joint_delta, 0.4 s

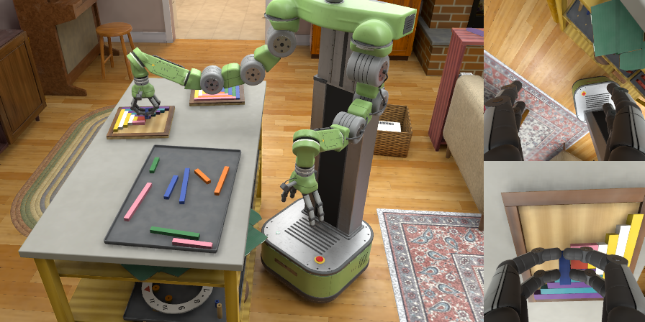R joints 45 42 22 51 116 152 116, 487 -602 863, 0 0 -100, 72 -69 0, 1, tips 18 -11 128, 18 6 127, -18 14 130, -18 -14 130. L joints 8 -24 90 48 60 -148 131, 472 255 833, 0 1 -100, -19 -98 -1, 126, tips 18 74 147, 18 -74 147, -18 -74 147, -18 74 147. Torso joints 604. Base. Camera 1432 983 1848, -57 -60 -57, -72 70 -2

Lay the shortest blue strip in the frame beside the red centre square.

R475491460532532462561499t500499500i500500500m500493496r500507496 L500499501500500500500500 B500500500
